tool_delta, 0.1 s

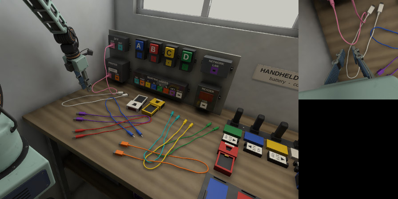R -302 446 831, 14 96 23, 85 0 -53, 28. Base. Camera 1307, 4 52 86, 100 -8 0

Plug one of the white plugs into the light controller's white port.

R493499508
